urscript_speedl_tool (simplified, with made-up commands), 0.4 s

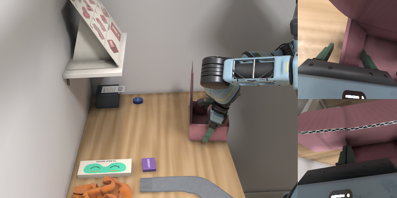R 224 890 1724, -54 84 2, -3 0 -100, 2. L 196 905 1499, -40 92 5, 14 0 99, 82. Base. Camera 1716, -2 44 90, 100 5 0

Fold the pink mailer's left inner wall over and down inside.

right: speedl(in_tool([0.000, 0.000, 0.000, 0.00, 0.00, 0.00]), a=5)
right: rq_move(254)
left: speedl(in_tool([0.000, -0.010, -0.002, 0.00, 0.02, 0.01]), a=5)
left: rq_move(223)
set_base([0.000, 0.000, 0.000])
